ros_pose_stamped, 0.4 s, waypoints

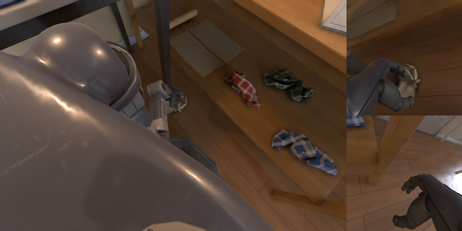R 252 -500 366, -10 14 -99, 59 -79 -17, 62, tips 15 8 124, 24 85 125, 6 85 125, -10 40 66, -21 39 60. L 349 290 255, -10 -16 -98, -97 -21 13, 47, tips 15 -16 124, 23 -78 126, 6 -78 125, -10 -40 66, -21 -39 59. Base. Head 44 68. Camera 72 39 974, 27 26 -93, 69 -72 0
right_pose: {position: {x: 0.2519, y: -0.4999, z: 0.3659}, orientation: {x: -0.945, y: -0.316, z: 0.026, w: 0.082}}
right_gripper: {position: 0.0618}
right_thumb: {thumb_x: 0.0151, thumb_y: 0.0084, thumb_z: 0.1242}
right_index: {index_x: 0.0236, index_y: 0.0850, index_z: 0.1254}
right_middle: {middle_x: 0.0063, middle_y: 0.0853, middle_z: 0.1248}
right_ring: {ring_x: -0.0097, ring_y: 0.0404, ring_z: 0.0661}
right_little: {little_x: -0.0215, little_y: 0.0395, little_z: 0.0597}
left_pose: {position: {x: 0.3490, y: 0.2901, z: 0.2554}, orientation: {x: 0.779, y: -0.620, z: 0.013, w: 0.094}}
left_gripper: {position: 0.0468}
left_thumb: {thumb_x: 0.0150, thumb_y: -0.0161, thumb_z: 0.1244}
left_index: {index_x: 0.0234, index_y: -0.0781, index_z: 0.1255}
left_middle: {middle_x: 0.0063, middle_y: -0.0777, middle_z: 0.1251}
left_ring: {ring_x: -0.0096, ring_y: -0.0398, ring_z: 0.0660}
left_little: {little_x: -0.0214, little_y: -0.0387, little_z: 0.0592}
base: {forward: 0.0000, left: 0.0000, turn_left: 0.000}
head: {pan: 0.764, tilt: 1.188}

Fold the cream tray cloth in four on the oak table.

right_pose: {position: {x: 0.2514, y: -0.5000, z: 0.3300}, orientation: {x: -0.945, y: -0.316, z: 0.026, w: 0.082}}
right_gripper: {position: 0.0625}
right_thumb: {thumb_x: 0.0155, thumb_y: 0.0088, thumb_z: 0.1242}
right_index: {index_x: 0.0235, index_y: 0.0846, index_z: 0.1254}
right_middle: {middle_x: 0.0063, middle_y: 0.0852, middle_z: 0.1248}
right_ring: {ring_x: -0.0097, ring_y: 0.0406, ring_z: 0.0661}
right_little: {little_x: -0.0213, little_y: 0.0395, little_z: 0.0598}
left_pose: {position: {x: 0.3494, y: 0.2903, z: 0.2200}, orientation: {x: 0.779, y: -0.620, z: 0.013, w: 0.094}}
left_thumb: {thumb_x: 0.0151, thumb_y: -0.0158, thumb_z: 0.1244}
left_index: {index_x: 0.0235, index_y: -0.0777, index_z: 0.1255}
left_middle: {middle_x: 0.0063, middle_y: -0.0776, middle_z: 0.1251}
left_ring: {ring_x: -0.0098, ring_y: -0.0401, ring_z: 0.0659}
left_little: {little_x: -0.0212, little_y: -0.0386, little_z: 0.0592}
